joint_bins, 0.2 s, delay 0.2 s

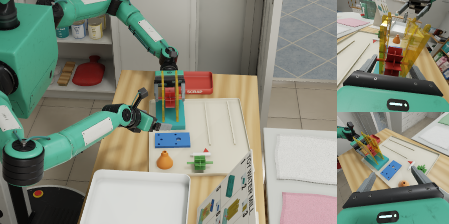R joints 100 52 -109 123 -114 23 -154, 561 -73 1032, 42 71 -57, 87 -50 1, 104. L joints 58 65 -82 104 -21 35 -99, 556 195 931, 21 -94 -26, -98 -22 0, 89. Torso joints 640. Base. Camera 902 -1495 2187, -16 78 -61, 98 20 -1

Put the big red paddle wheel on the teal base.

128 128 128 128 128 128 128 241 127 128 128 128 128 128 127 183 128 128 128 128
